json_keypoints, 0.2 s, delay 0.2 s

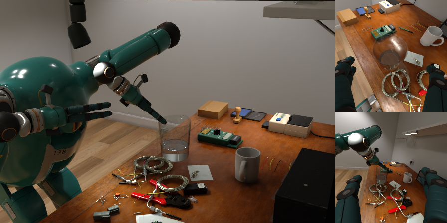R 403 -157 1055, 28 96 -7, 94 -25 22, 126, tips 0 -75 146, 12 74 147, -12 74 147. L 405 161 936, 43 56 -71, 79 -61 0, 126, tips 0 85 139, 12 -84 141, -12 -84 141. Camera 1076 -882 1402, -48 81 -35, 86 51 -1
{"right": {"points": [369.5, -272.3, 1063.8, 333.7, -138.6, 1039.6, 471.4, -175.8, 1071.2], "thumb": [0.0, -74.9, 145.6], "index": [11.5, 73.6, 146.7], "middle": [-11.5, 73.6, 146.7]}, "left": {"points": [353.7, 93.7, 1021.2, 463.4, 116.2, 936.4, 347.6, 205.2, 936.1], "thumb": [0.0, 85.0, 139.4], "index": [11.5, -84.0, 140.8], "middle": [-11.5, -84.0, 140.8]}}

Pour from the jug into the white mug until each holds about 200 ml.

{"right": {"points": [369.5, -271.9, 1063.8, 333.6, -138.3, 1039.6, 471.3, -175.4, 1071.2]}, "left": {"points": [369.4, 121.3, 994.9, 479.0, 143.6, 910.0, 363.3, 232.8, 909.7], "thumb": [0.0, 85.0, 140.0], "index": [11.5, -83.9, 140.9], "middle": [-11.5, -83.9, 140.9]}}
